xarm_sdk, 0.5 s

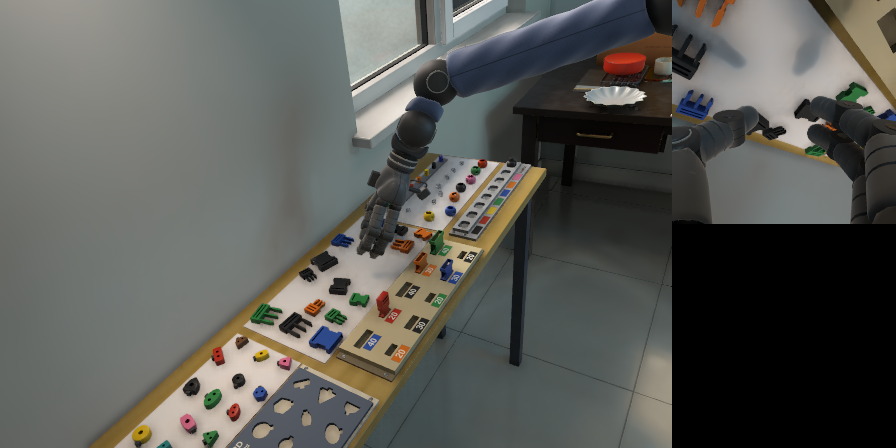R 821 -353 78, 34 38 -86, -61 79 11, 49, tips 0 -37 177, 15 35 178, -15 36 178. Base. Camera 304 387 691, 53 -66 -53, -83 -54 -16
arm.set_servo_cartesian([820.7, -352.9, 77.7, 172.9, 29.6, -145.8])
arm.set_gripper_position(276)
arm.move_thumb(0.0, -36.7, 176.6)
arm.move_index(15.2, 34.8, 178.3)
arm.move_middle(-15.2, 35.7, 178.4)
base.move(0.0, 0.0, 0.0)

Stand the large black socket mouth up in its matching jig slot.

arm.set_servo_cartesian([923.9, -330.1, 48.7, 166.5, 44.3, -131.1])
arm.set_gripper_position(278)
arm.move_thumb(0.0, -36.6, 176.6)
arm.move_index(15.2, 35.2, 178.4)
arm.move_middle(-15.2, 35.8, 178.3)
base.move(-0.1, 0.0, 0.0)
